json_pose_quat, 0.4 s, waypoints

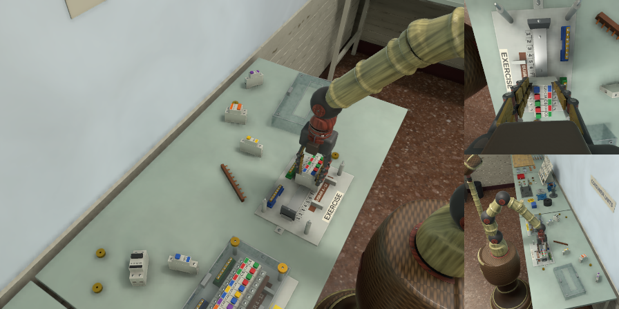R 417 -145 79, 0 0 -100, 98 -21 0, 58. Base. Camera 390 632 975, 23 -63 -74, -94 -34 0
{"arm": {"position": [0.417, -0.145, 0.079], "rotation": [0.002, 0.777, 0.630, -0.002], "gripper": 0.058}, "base": [0.000, 0.000, 0.000]}

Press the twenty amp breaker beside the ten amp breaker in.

{"arm": {"position": [0.416, -0.146, 0.065], "rotation": [0.004, 0.774, 0.633, 0.000], "gripper": 0.054}}
